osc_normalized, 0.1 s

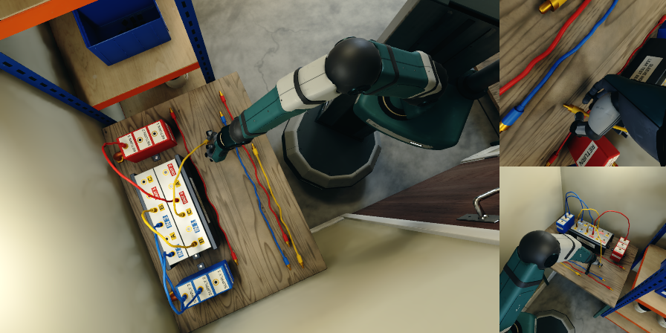R 401 -498 29, -15 -78 -61, 78 28 -56, 11, tips 18 28 106, 17 66 107, 6 43 74. Base. Camera 522 -269 1032, -11 -6 -99, -42 91 -1

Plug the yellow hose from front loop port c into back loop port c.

[0.005, -0.020, -0.006, 0.000, 0.000, 0.000, 0.77, 0.000, 0.000, 0.000, 0.000, 0.000, 0.000, 0.000, 0.000, 0.000, 0.000, 0.000, 0.000]
